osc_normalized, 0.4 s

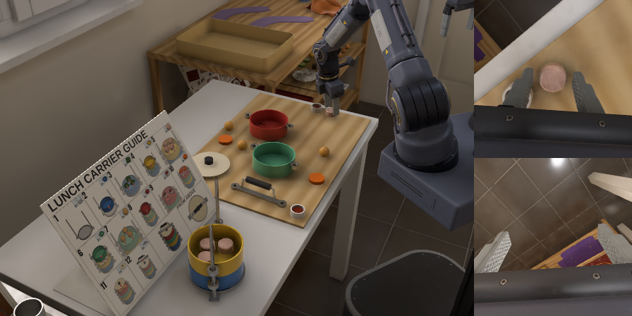R 403 -307 278, 0 0 -100, 0 100 0, 110. L 518 84 37, -3 -19 -98, -99 16 0, 49. Base. Camera -680 1099 918, 72 -39 -58, -48 -88 -1

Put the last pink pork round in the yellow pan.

[0.000, 0.000, 0.000, 0.000, 0.000, 0.000, -1.00, 0.000, -0.001, -0.052, 0.001, 0.004, 0.000, 0.42, 0.000, 0.000, 0.000]
